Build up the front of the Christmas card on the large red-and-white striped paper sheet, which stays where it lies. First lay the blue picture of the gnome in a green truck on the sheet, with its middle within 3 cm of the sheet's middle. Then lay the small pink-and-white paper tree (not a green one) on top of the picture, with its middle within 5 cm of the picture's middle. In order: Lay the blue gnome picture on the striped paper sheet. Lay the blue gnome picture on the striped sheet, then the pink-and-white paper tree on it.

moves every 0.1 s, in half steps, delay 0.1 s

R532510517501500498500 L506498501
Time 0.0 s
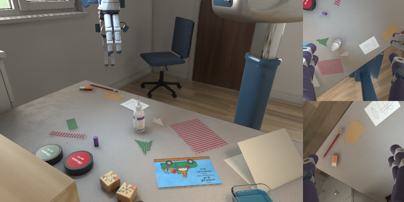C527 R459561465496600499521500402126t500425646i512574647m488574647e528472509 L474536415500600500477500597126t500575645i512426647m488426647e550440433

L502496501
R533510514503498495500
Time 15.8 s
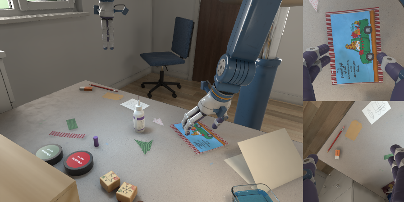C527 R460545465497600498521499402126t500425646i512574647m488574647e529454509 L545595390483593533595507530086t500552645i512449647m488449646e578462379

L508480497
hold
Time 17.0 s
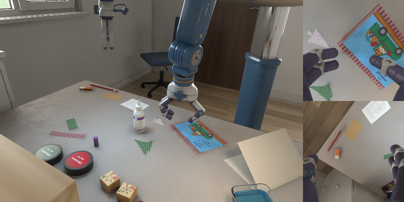C527 R460545465497600498521499402126t500425646i512574647m488574647e529454509 L528595400504599516592503461051t500536633i512468632m488468631e554459399

L457508530483556507500t500498497
L459510529485556508500t500499502i500502499m500502499
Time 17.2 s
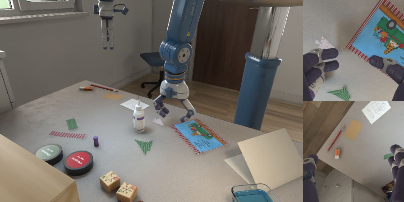C527 R460545465497600498521499402126t500425646i512574647m488574647e529454509 L523596404504599509582502442049t500534632i512468631m488468631e549459406

L460510527487552509500t500501502i500500499m500499500
L469516523491538509500t500499498m500499500
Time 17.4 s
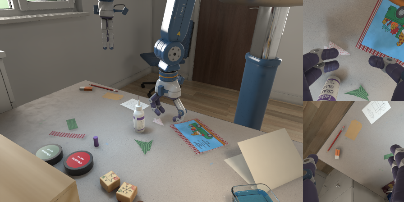C527 R460545465497600498521499402126t500425646i512574647m488574647e529454509 L517597407502600502565500424049t500534633i512469630m488469631e544461415

L478520518495524506500i500499500m500499500
L489514508496512503500t500499498
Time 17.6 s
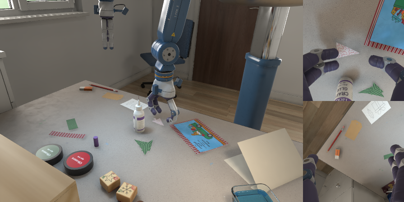C527 R460545465497600498521499402126t500425646i512574647m488574647e529454509 L514599409500600500559500419048t500534631i512468630m488468631e543462417

Lt500500499
hold
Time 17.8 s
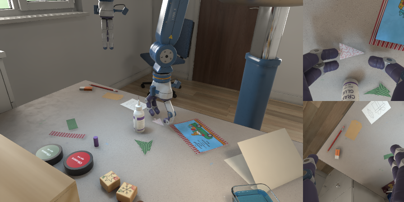C527 R460545465497600498521499402126t500425646i512574647m488574647e529454509 L513601410500600499555499417048t500533630i512468630m488468631e542464419

hold
hold
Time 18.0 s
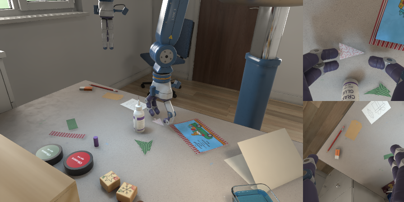C527 R460545465497600498521499402126t500425646i512574647m488574647e529454509 L513601410500600499556500417048t500533629i512468630m488468631e542464419

hold
L505496498
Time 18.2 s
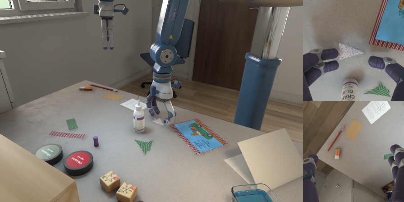C527 R460545465497600498521499402126t500425646i512574647m488574647e529454509 L513601410500600499556500417048t500533629i512468630m488468631e542464419

hold
hold
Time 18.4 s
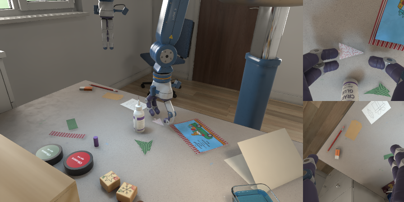C527 R460545465497600498521499402126t500425646i512574647m488574647e529454509 L513600410500600499556500417048t500533629i512468630m488468631e542464419

hold
L504512502500498500500
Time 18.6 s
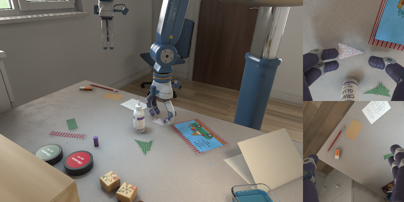C527 R460545465497600498521499402126t500425646i512574647m488574647e529454509 L513600409500600499556500417048t500533629i512468630m488468631e542464419

L502524505502498501500
L504526506
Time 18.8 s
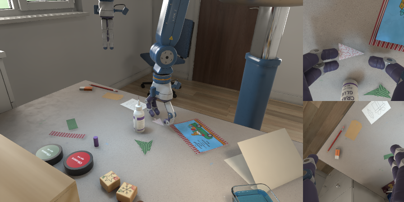C527 R460545465497600498521499402126t500425646i512574647m488574647e529454509 L513603410500600500556500417048t500533629i512468630m488468631e542467420

L504518502
L504508500
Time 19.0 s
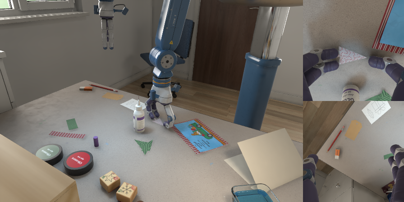C527 R460545465497600498521499402126t500425646i512574647m488574647e529454509 L513605410500600500556501417048t500533629i512468630m488468631e542468420

hold
hold
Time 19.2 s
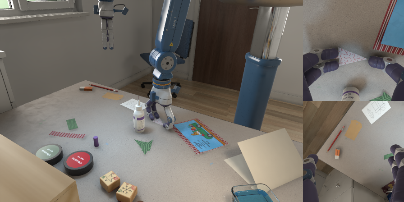C527 R460545465497600498521499402126t500425646i512574647m488574647e529454509 L513606410499600500556501417048t500533629i512468630m488468630e542469420

hold
L504500500
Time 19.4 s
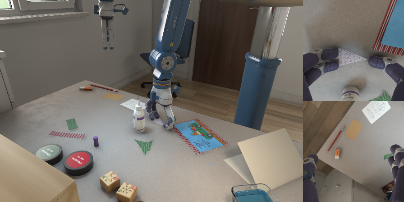C527 R460545465497600498521499402126t500425646i512574647m488574647e529454509 L513606410499600500556501417048t500533629i512468630m488468630e542469420

L504502500
Lt500500501
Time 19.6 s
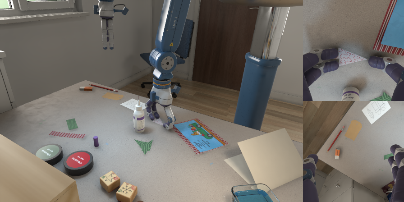C527 R460545465497600498521499402126t500425646i512574647m488574647e529454509 L513606410499600500556501417048t500533629i512468630m488468630e542469420

L504502500
hold
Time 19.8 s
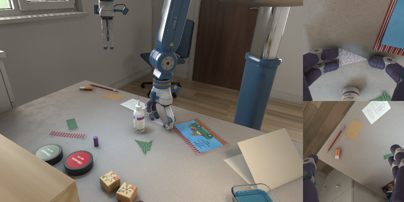C527 R460545465497600498521499402126t500425646i512574647m488574647e529454509 L513606410499600500556501417048t500533629i512468630m488468630e542470420

Li500499501
Lt500496501i500503501m500503501
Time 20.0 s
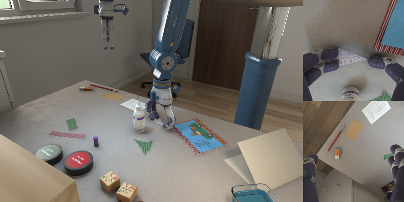C527 R460545465497600498521499402126t500425646i512574647m488574647e529454509 L513606410499600500556501417048t500533629i512468630m488468630e542470420

L504500500t500498500i500501500m500502500
Li500502500
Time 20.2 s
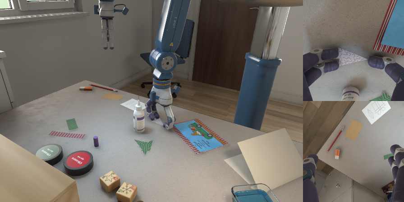C527 R460545465497600498521499402126t500425646i512574647m488574647e529454509 L513606410499600500556501417045t500531630i512469630m488469631e542469420

L504498500t500498499i500503499m500503499
Li500503500
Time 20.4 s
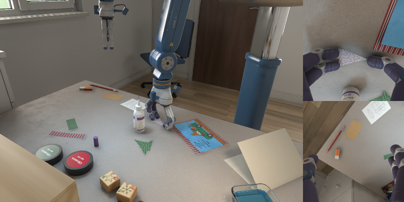C527 R460545465497600498521499402126t500425646i512574647m488574647e529454509 L513606410499600500556501417044t500531629i512470630m488470630e542469420

Lm500502500
Lt500498500m500502500
